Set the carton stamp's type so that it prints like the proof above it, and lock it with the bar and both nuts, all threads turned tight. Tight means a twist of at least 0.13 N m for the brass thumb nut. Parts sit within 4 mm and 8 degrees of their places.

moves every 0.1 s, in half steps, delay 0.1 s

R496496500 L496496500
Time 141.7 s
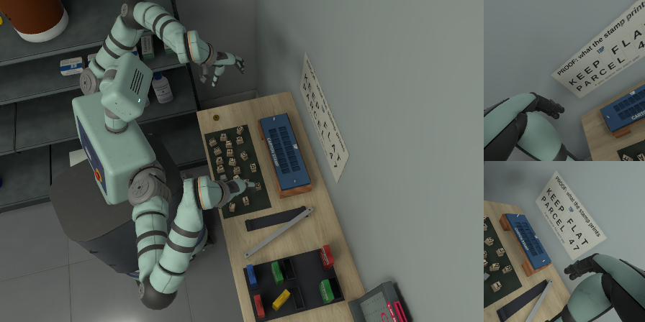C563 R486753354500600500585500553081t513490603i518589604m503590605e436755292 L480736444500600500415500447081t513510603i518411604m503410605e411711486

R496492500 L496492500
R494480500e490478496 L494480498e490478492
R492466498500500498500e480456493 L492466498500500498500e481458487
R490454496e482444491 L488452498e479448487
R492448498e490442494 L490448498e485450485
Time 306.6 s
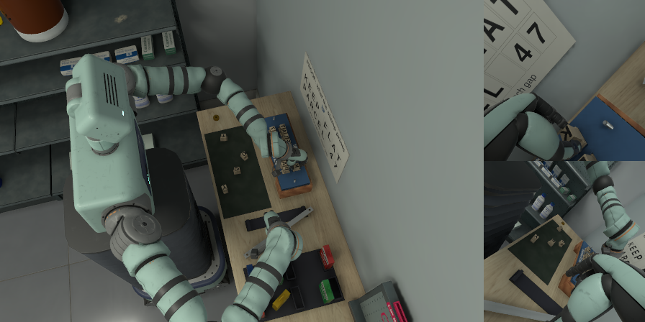C563 R510786340500600500484500599060t513489603i513588604m505536563e474728260 L535809404500600500403500476007t513475604i513448605m506462553e465754456

L496506501
Lt501492498i501508498
L500498502t500497499i500503499
Lt500501500i500499500
Li500499500
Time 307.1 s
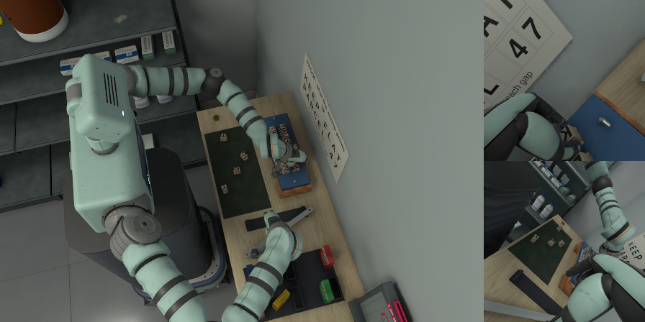C563 R510786340500600500484500599060t513489603i513588604m505536563e474728260 L535810404500600500403500476008t513476604i513448605m506462553e465755456

Lt500502500i500498500
Lt500502500i500498500
Lt500503500i500497500
Lt500502500i500497500m500500502
Lm500500505
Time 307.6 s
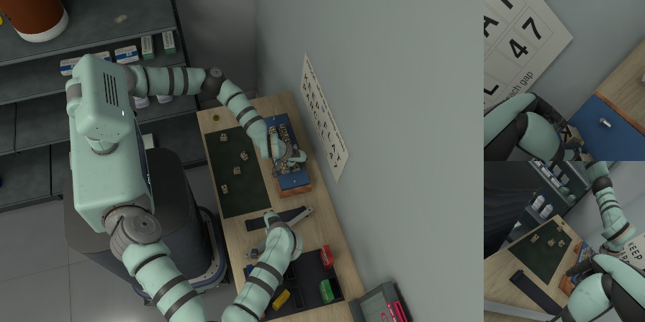C563 R509786340500600500484500599060t513489603i513588604m505536563e474728260 L535810404500600500403500476012t513478604i513445605m506462553e465755456

Lm500502506
L498494501i500499500m499501506
L498488501m499500502
L495478503m500500502
L490462508m500500502
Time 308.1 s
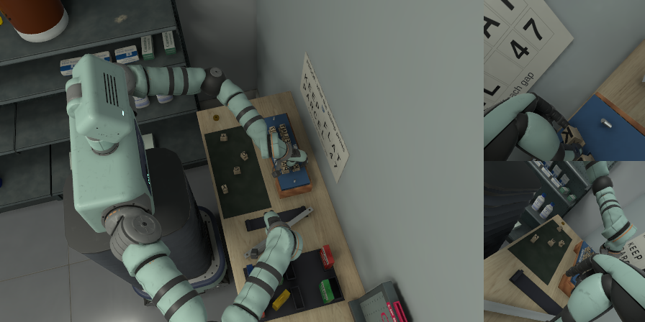C563 R510786340500600500484500599060t513489603i513588604m505536563e474728260 L535809404500600500403500476014t512479604i513442605m505464559e465754457

L478448513500502500500t500502500i500498500m500500502
L460446527500506500500m500500502e491472551
L442452541500508500500i500499500
L427468554500510500500
L415482561500512502500
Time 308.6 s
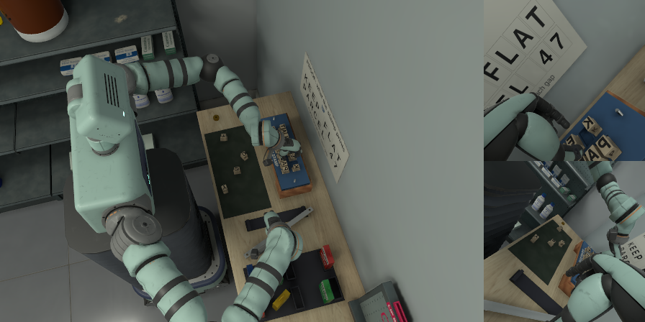C563 R510786340500600500484500599060t513489603i513588604m505536563e474728260 L525797411501600500402501480016t512481604i513440606m505464562e460748472

L410492564500512502500
L410498564501512502500m500499500
L410500564501512502500
L412498563500512502500
L420498556500512502500
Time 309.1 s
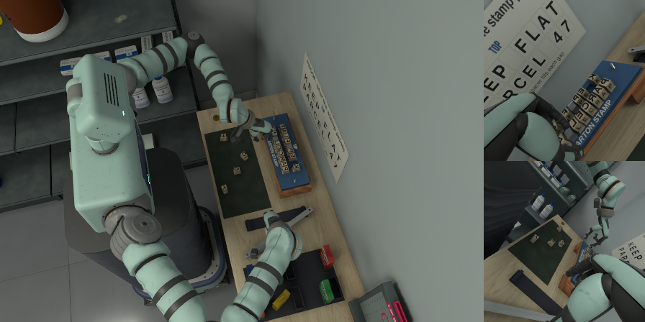C563 R509786340500600500484500599060t513489603i513588604m505536563e474728260 L502796428501600500400501492017t512481604i513440606m505463562e440746494

L432500549501510502500
L452500535501506502500
L470498519500504502500
L485498509
L495498503
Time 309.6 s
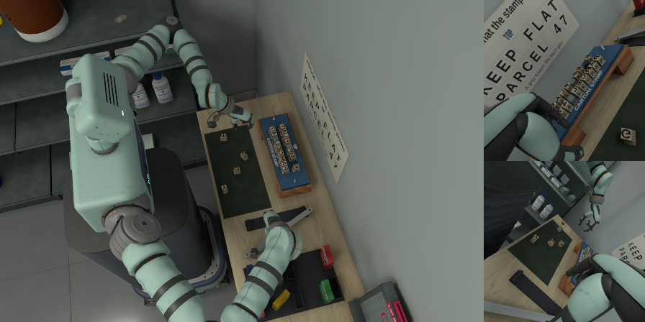C563 R509786341500600500484500599060t513489603i513588604m505536563e474728260 L488796437500600500400500498017t512481604i513440606m505463562e428742502

hold
hold
B500499500
B500490499
B500477498
